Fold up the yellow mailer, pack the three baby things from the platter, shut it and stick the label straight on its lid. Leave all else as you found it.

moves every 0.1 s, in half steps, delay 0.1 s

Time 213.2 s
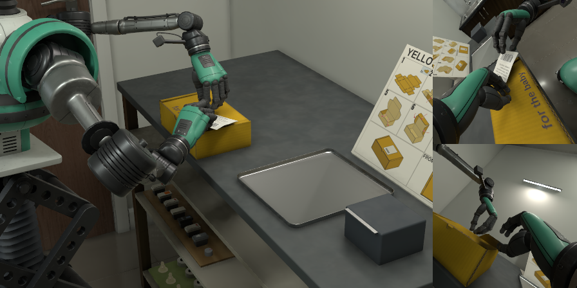C526 R485680654547537580519407532022t515527625i524565625m506564625r490541566l479539560e452644535 L485685687497600504450495586004t515463624i521443626m504444625r488443622l473441609e396642726

L461500483i500501499
L473514488
L488524495
L498528498
L500524500
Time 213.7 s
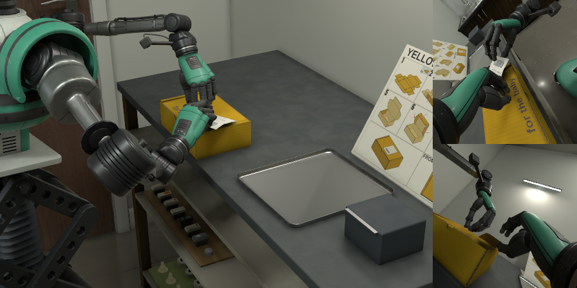C526 R485680654547537580519407532021t515528624i524565625m506564625r490541566l479539560e452644534 L478686684498600504450495586004t515463624i521444625m504444625r488443622l473441609e391644730

Rt499499500 L500514500
hold
Li500499501
hold
Li500498501m500498501
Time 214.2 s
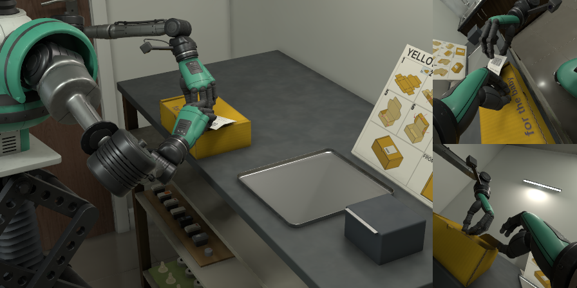C526 R485680654547537580519407532022t515527624i524565625m506564625r490541566l479539560e452644534 L478688684498600504450495586003t515463624i521445625m504445625r488443622l473441609e391645730

R502498498 L498496502
R503494492500498500500 L498476502m500498501
R505492486498496500500 L495458514500498498500
R505490482498496500500 L487450535496494494500m500501500
R504488480498496500500t500501500 L475458564489490493500i500501500
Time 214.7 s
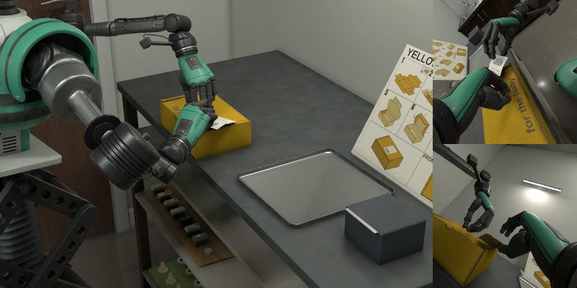C526 R486679653546538580519407533022t515527624i524565625m506564625r490541566l479539560e455639535 L478684684498600504450495586005t515463624i521443626m504443626r488443622l473441609e391644731

R506486479500494500500 L464470587485488489500
R505486484500494500500e573396561 L459478599483486487500
R507486481498494500500 L460482603481486487500
R506484479498496500500 L459482601481486487500
R510484475498496500500t501500500 L459482601481486487500
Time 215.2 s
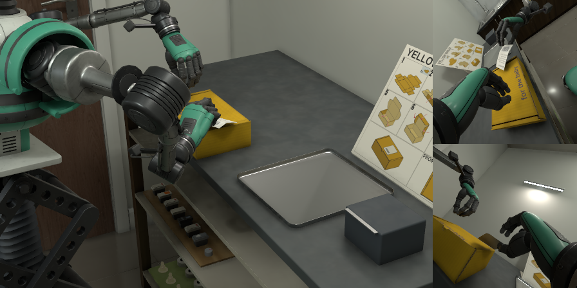C526 R487676648541539582517408535021t515528624i524565625m506564625r490541566l479539560e470617546 L469676705508599492441511580004t515463624i521444626m504444625r488443622l473441609e373646741

R506486477498496500500 L459480599483486487500e427502521
R507488481498496500500 L459482599483486489500e433498517
R505490486 L465484591483486489500e445500512
R505492488500498500500t500499500 L471488574485488491500
R503494490 L481492548492494495500
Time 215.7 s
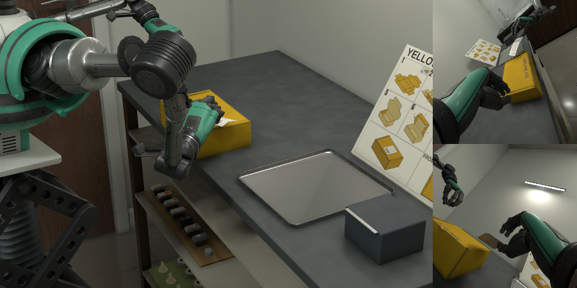C526 R488673643538540583516409537021t516528624i524565625m506564625r490541566l479539560e472604552 L459671730522595479434530569004t515463624i521444626m504444625r488443622l473441609e355647746

L492496521
L498498502500500500500
Rt499500500
L500500500
hold
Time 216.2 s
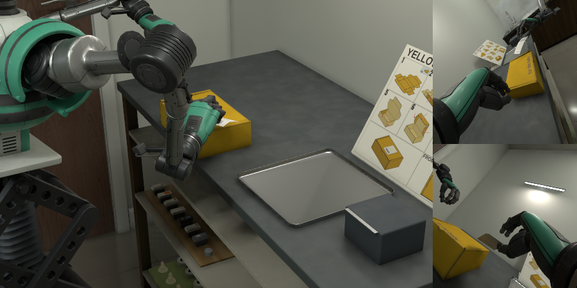C526 R489672641537540583516408537022t515527624i524565625m506564625r490541566l479539560e472603553 L457670736525594476433534565004t515463624i521444626m504444625r488443622l473441609e352648747

hold
L498502500
Rt500501501
R498498500
hold
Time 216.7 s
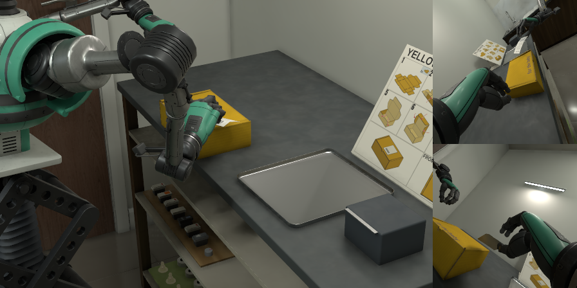C526 R489672641538540583516408537022t515527625i524565625m506564625r490541566l479539560e472603553 L457670736525594477433534565004t515463624i521444626m504444625r488443622l473441609e352648747

hold
R500500500
Rt500499499
hold
hold
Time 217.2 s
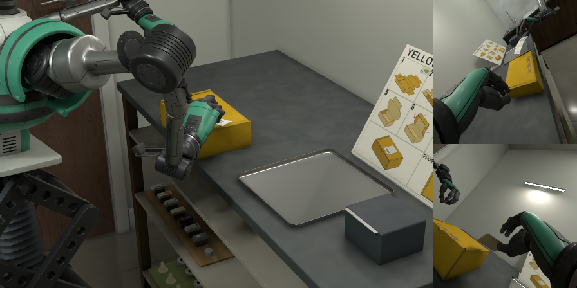C526 R489672641538540583516408537021t515528625i524565625m506564625r490541566l479539560e472603553 L457670736525594477433534565004t515463624i521444626m504444625r488443622l473441609e352648747

hold
Rt501500500
hold
hold
hold
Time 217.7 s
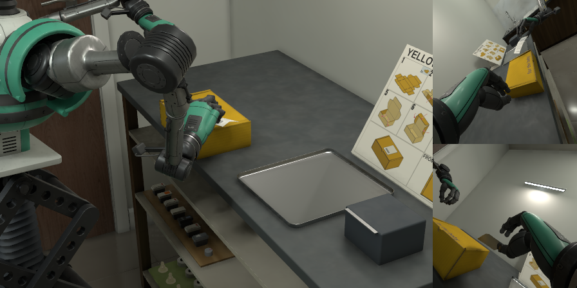C526 R489672641538540583516408537022t515527624i524565625m506564625r490541566l479539560e472603553 L457670736525594477433534565004t515463624i521444626m504444625r488443622l473441609e352648747

hold
R493500515500506500500 L508502493
R488500529498514500500e499530488 L517502487502504502500
R485500537498518500500 L523502482504506504500
R483502537498518498500t500501500 L525502482504506504500
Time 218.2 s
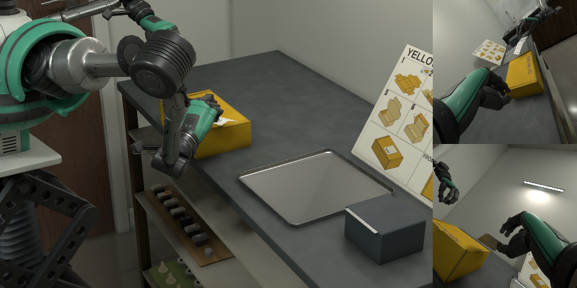C526 R488672644541541582518409536022t515527624i524565625m506564625r490541566l479539560e472606551 L458671735524594477433533566004t515463624i521444626m504444625r488443622l473441609e353648746

R482502533500514498500t499501500 L521504482
R484500527500512500500 L519502485502504502500
R488500525500514500500e418624424 L517500487502504502500
R490500527498516498500e386658428 L519502485504504502500
R486500533500516498500 L521504480504504502500
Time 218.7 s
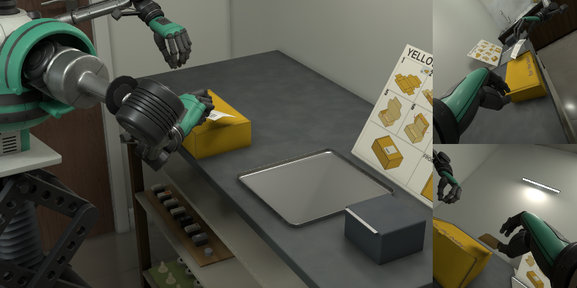C526 R485673652553541574522409535022t515528624i524565625m506564625r490541566l479539560e463627538 L464671731521595478435530570004t515463624i521444626m504444625r488443622l473441609e361647745

R483500539500516498500 L525504480504506502500
R483500543500516498500 L527504482504506504500
R483500543498516498500 L525504482504506504500
R485500539498516498500 L525504482504504504500
R485498539500516498500t501499501 L523502480504504502500
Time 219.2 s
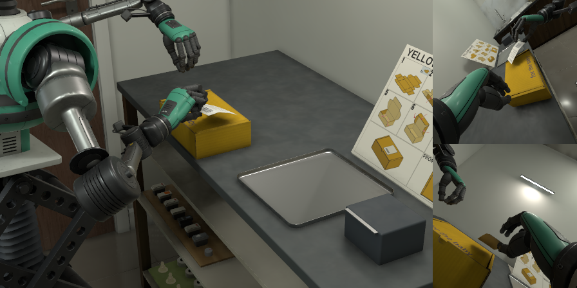C526 R482673661564541565526409532021t515528624i524565625m506564625r490541566l479539560e443661538 L470673726517597480438526574004t515463624i521444626m504444625r488443622l473441609e369647743

R485500539500518498500 L525502480504506502500
R485500541500518498500 L525504480502506502500
R485500541500516500500 L525504480502506504500
R487500541498516498500 L525504480504504504500e529486488
R487500539498518498500t500500499 L525504480504504502500
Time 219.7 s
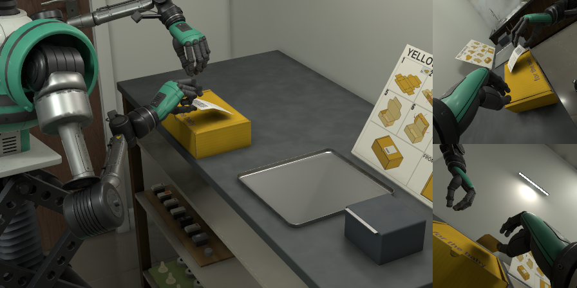C526 R479673671574541553530409528023t515527625i524565625m506564625r490541566l479539560e433680552 L476674722513597482441522577004t515463624i521444626m504444625r488443622l473441609e377646740

R487500539500518498500 L525502482504506502500
R487500539500518498500t499500499 L523504482504506502500
R489500541498518498500 L521502484504504502500
R489500537498516500500 L515504487502504502500
R492498523 L507500491
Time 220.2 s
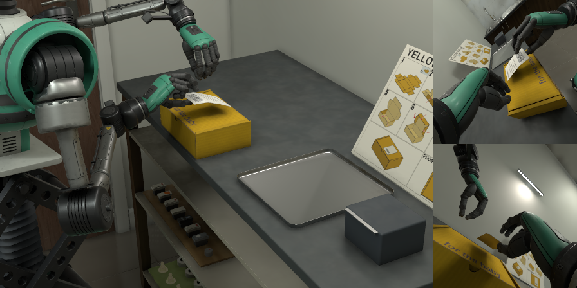C526 R476673680583540540532409525022t515527624i524565625m506564625r490541566l479539560e424690570 L482675717510598485444518581004t515463624i521444626m504444625r488443622l473441609e385643736

R497498508500502500500 L504498496
Rt500501500
R500500498
hold
hold
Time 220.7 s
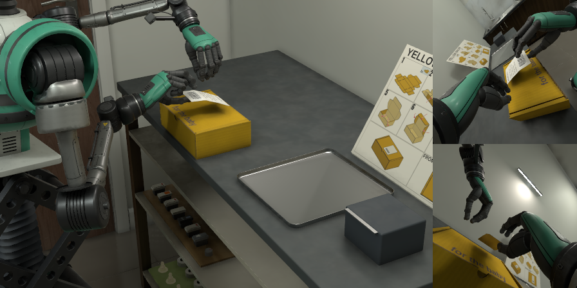C526 R475673683584540536533409524022t515527624i524565625m506564625r490541566l479539560e422692575 L483675716510598485445518582004t515463624i521444626m504444625r488443622l473441609e387642735

Rt500500501
hold
hold
hold
hold
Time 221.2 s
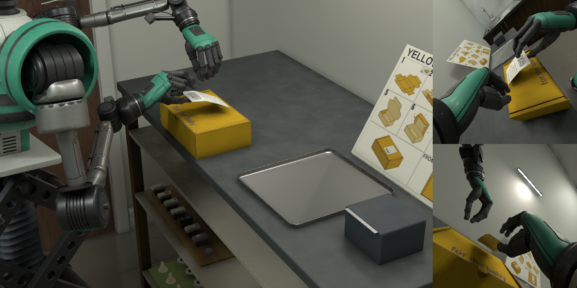C526 R475673683584540537533409524022t515528625i524565625m506564625r490541566l479539560e422692575 L483675716510598485445518581004t515463624i521444626m504444625r488443622l473441609e386642735

hold
hold
Rt501499499
hold
hold
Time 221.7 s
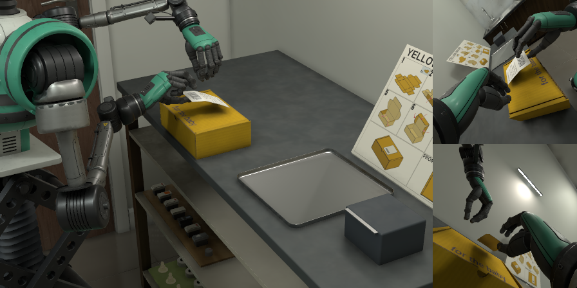C526 R475673683584540537533409524022t515528625i524565625m506564625r490541566l479539560e422692575 L483675716510598485445518581004t515463624i521444626m504444625r488443622l473441609e386642735

hold
hold
hold
R504506494t499500500
R505512492498498498500 L500500496502500500500
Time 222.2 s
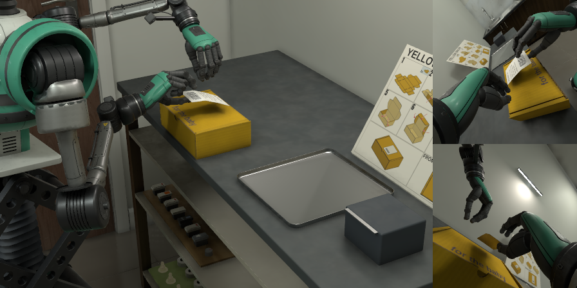C526 R475673683584540537533409524023t516527624i524565625m506564625r490541566l479539560e422692575 L483675716510598485445518581004t515463624i521444626m504444625r488443622l473441609e386642735

R506514494498498500500t499501500e513494485 L508504475506502504500
R504514496498498502500 L519510452511502507500
R502514498496500506500 L523512438513504507500
R500514500495500510500t500500501 L523512436515504507500
R498512500493500513500 L523512438515506509500
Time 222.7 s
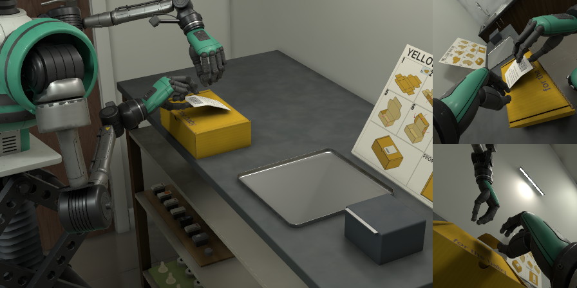C526 R476676682583542537534410526022t515527624i524565625m506564625r490541566l479539560e424691572 L486677709506599491446511583004t515463624i521444626m504444625r488443622l473441609e391641732

R500510500491500517500 L523512438515504509500
R502510500489500519500t501501500 L522516440515504507500
R502510502492500521500 L520518444512504505500
R500506502495500514500 L513528465e524494476
L507536483502502502500e511504485
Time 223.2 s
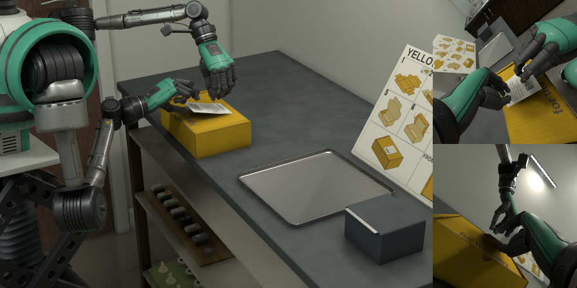C526 R476680682576556533547418532022t515528625i524565625m506564625r490541566l479539560e421692574 L492681694498600503449496586004t515463624i521444626m504444625r488443622l473441609e401639722

Rt500499500 L502534498
L500528498500500500500
L500520500
Rt500500499 L498522500
L498522502i500497500
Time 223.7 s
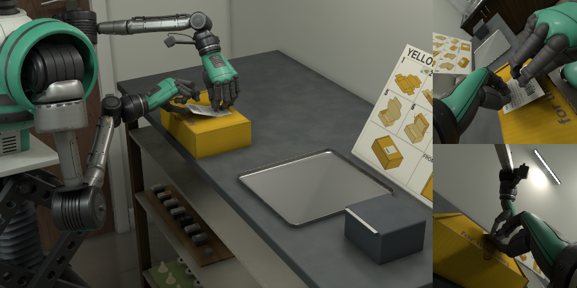C526 R476680682574559533549419533022t515527625i524565625m506564625r490541566l479539560e420692575 L493687691498600504450495586002t515463624i521446625m504445625r488443622l473441609e402640720

Li500496501m500497501
Li500495501
Rt499500500 Lm500497501
Li501495502m500497502
R500500500 Lt500499500i500496501m500498501
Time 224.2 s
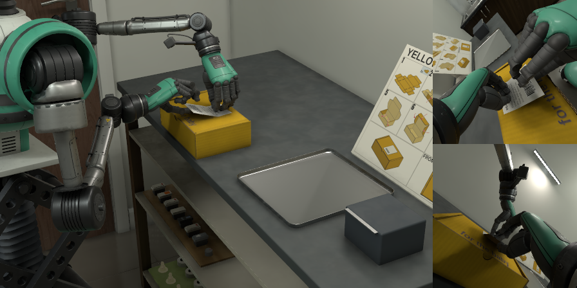C526 R476680682574558533549419533022t515527624i524565625m506564625r490541566l479539560e420692575 L493688691498600504450495586002t515463624i521446624m504445624r488443622l473441609e402640720

R498500498 Lt501494498i500499500m500500501
R496500496t500501500 Lt501490497i500502499m500501500
R496500496t500502500 Lt501488496i500504499m500502500
R496500498 Lt501491497m500501500
R494502498
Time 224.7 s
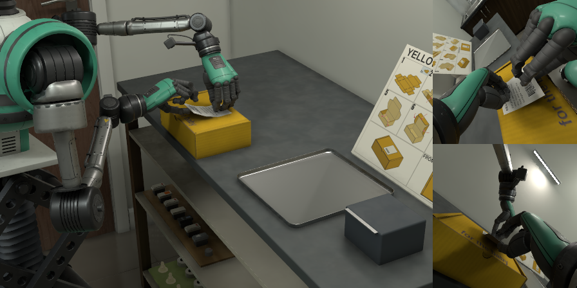C526 R475680681574558533549419533021t515528624i524565625m506564625r490541566l479539560e420692574 L493688691498600504450496586000t515457622i521447623m504447623r488443622l473441609e402640719

R494502498 Lt501494498
R494502498 Lt501496499i500501500m500499501
R496500498 Lt501497499
R496500498 Lt501498500i500500501
R496502498 Lt500499500i500499501m500498501
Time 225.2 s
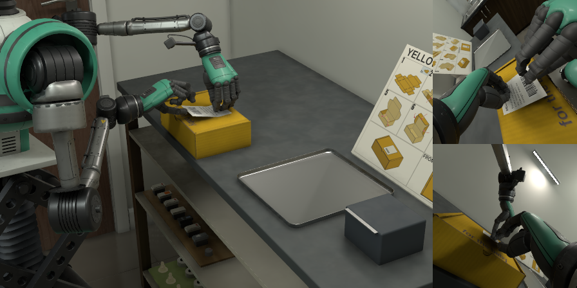C526 R473680680574558533549419533020t515529624i524565625m506564625r490541566l479539560e419692573 L493688691498600504450496586000t515457622i521447623m504447624r488443622l473441609e402640719

Lt501500500
R500500500 Lt500501500
Lt500502500i500498501m500498501
Lt500502501
hold
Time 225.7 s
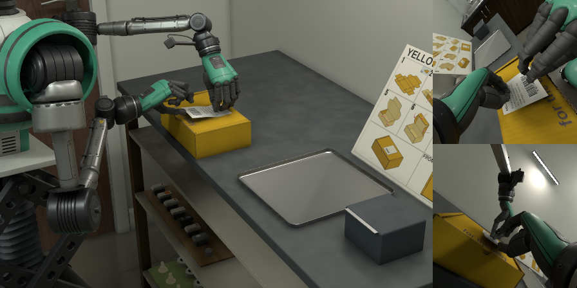C526 R472680680574559533549419533020t515529624i524565625m506564625r490541566l479539560e419692572 L493688691498600504450496586000t515459623i521447624m504447624r488443622l473441609e402640720

Lt501500500
R504502504
Lt500502501
hold
Lt500501500
Lm500498501
Lt500503501i500497501
R503494490 Lt500501501i500498501
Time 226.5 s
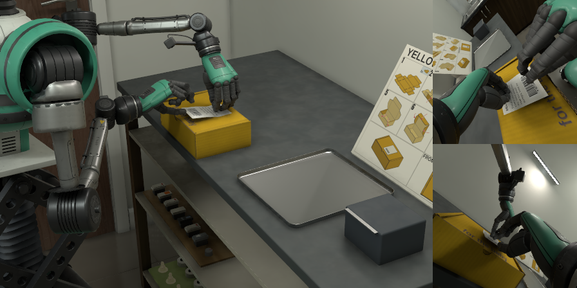C526 R472681680574558533549419533020t515529624i524565625m506564625r490541566l479539560e419692573 L493688691498600504450496586000t515459623i521447624m504446624r488443622l473441609e402640720

R506484473 Lt501498500i500499501
R519482452500504500500 Lt501499500
R534486439504508498500 Lt500501500i500498501
R547494432508512495500 L496510506
R555498432510514493500e516474447 L496496506t500502501
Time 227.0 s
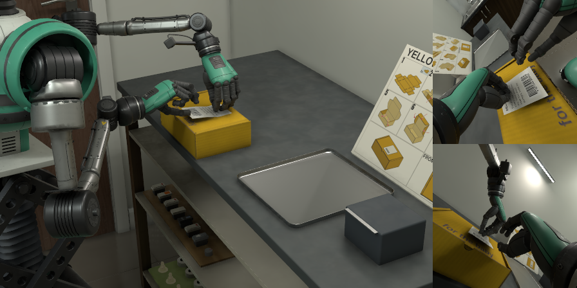C526 R477677670576557531549418530020t515529624i524565625m506564625r490541566l479539560e419689565 L493688691498600504450496586000t515459623i520447624m504446624r488443622l473441609e402640720

R559500431510516493500e516472451 L488486501t500503501i501497501m500498501
R559500429510516495500 L477482492i501497501
R551500436510516495500 L469486486i500498500
R542500447508514495500 L465498483
R528500466 L473510488
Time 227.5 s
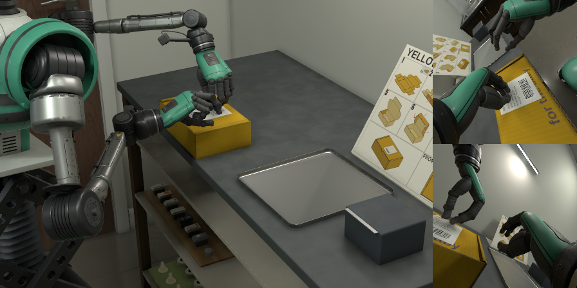C526 R491677653582551526548414516020t515529624i524565625m506564625r490541566l479539560e422682553 L488685689498600505450495586003t515462624i521443625m504444625r488443622l473441609e399641723

L488520497
R502500498500502500500 L498522500i500501500
L502522500
L500518500
Li500498501
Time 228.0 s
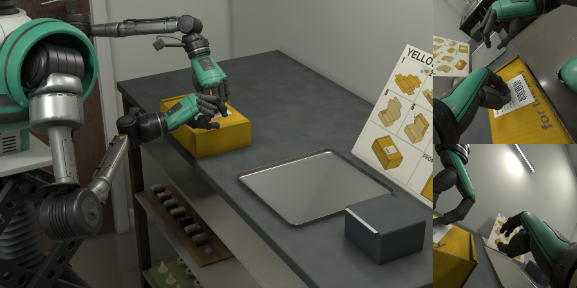C526 R494677649583550524548413514020t515529624i524565625m506564625r490541566l479539560e422681551 L486688688498600504450495586002t515463624i521445624m504445624r488443622l473441609e397643725

L498506502t501500500m499498501
L496488502i501497501
L486478497i501497501
L475472490
L463482483i500501500e478496526
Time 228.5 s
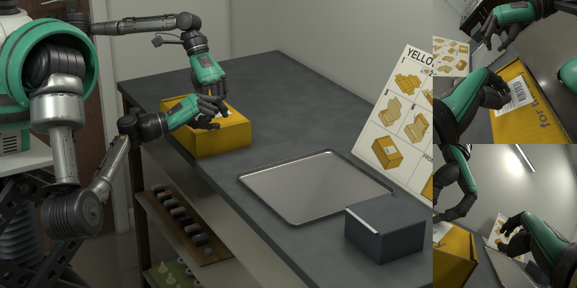C526 R494677650583550524548414514020t515529624i524565625m506564625r490541566l479539560e422681551 L484685688497600504450495586004t515462624i521443626m503443625r488443622l473441609e396643726

L456496481
L467514484
L485526493
L498530498m501500500
L500526500
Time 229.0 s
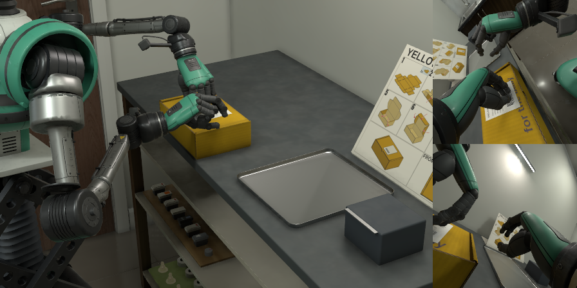C526 R494677649583550524548413514020t515529624i524565625m506564625r490541566l479539560e422681551 L477687684498600504450495586004t515462624i521444625m503443625r488443622l473441609e391644731

L500518498
Lm500499501
Li500497501
hold
Rt500499500i500501500m501502500 Lt500501500i500495501m499496501r500499500l500499500
R504498496t500493500i500507500m501508500 L498500504t500508500i500488501m499490501r500493500l500493500
R505494492t500489500i500511500m500511500 L498480504t500516500i500481501m499484501r500488500l500492500
